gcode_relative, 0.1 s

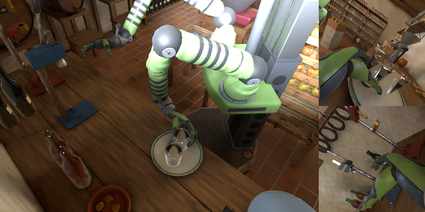R 744 45 234, 6 100 4, 100 -6 1, 113, tips 15 -23 143, 23 105 144, 6 105 144. L 365 431 33, 11 93 -36, 98 -17 -14, 67, tips 17 1 146, 23 -82 144, 6 -80 144. Camera 456 921 810, -1 -67 -74, -100 3 -1

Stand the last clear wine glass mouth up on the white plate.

T1 G91 G1 X0.0 Y0.0 Z0.0 A0.0 B0.0 C0.0 S113.1
T2 G91 G1 X0.0 Y0.0 Z0.0 A0.0 B0.0 C0.0 S52.4
T2 M100 (middle) 0.1 -0.7 1.0
